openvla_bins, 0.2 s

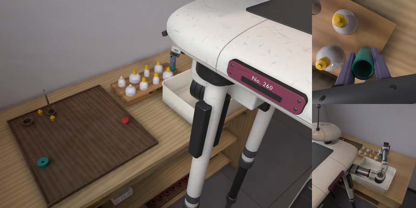R 84 -214 1323, -24 70 67, 25 -62 74, 29. Base. Camera 1528, 1 -77 -64

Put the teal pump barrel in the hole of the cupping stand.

128 128 128 127 128 128 102 128 128 128
